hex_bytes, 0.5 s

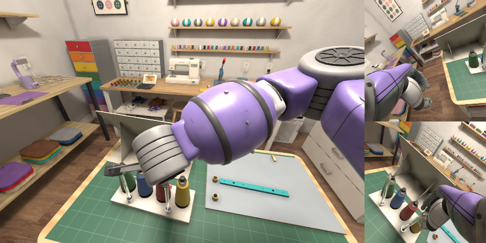R -47 351 260, 0 100 1, -1 -1 100, 23, tips 15 28 125, 24 66 126, 6 65 125, -10 40 66. L -475 243 141, 0 100 0, 19 0 -98, 24, tips 15 -28 124, 24 -66 125, 6 -67 126, -10 -40 66. Base. Camera 560, 0 54 84, 100 0 0

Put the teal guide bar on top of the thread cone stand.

80B80276F800800800C0F8007F28007FA80E8008017EC7F4800800800800800800800800800C07800800800800800800800800800800800800800800800
